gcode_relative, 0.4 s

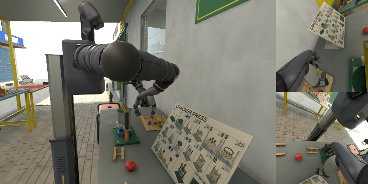R 319 -266 252, 0 0 -100, -80 60 0, 50, tips 15 14 125, 24 79 125, 6 79 126, -10 40 66, -21 39 59. L 392 35 197, -2 1 -100, -71 70 2, 21, tips 17 -22 106, 17 -71 108, 7 -44 74, -10 -40 66, -21 -39 59. Base. Camera 162 -871 466, 20 97 -17, 98 -20 1

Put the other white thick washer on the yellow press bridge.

T1 G91 G1 X0.0 Y0.0 Z0.0 A0.0 B0.0 C0.0 S50.3
T2 G91 G1 X42.5 Y28.7 Z-28.6 A1.1 B-1.3 C16.3 S20.8
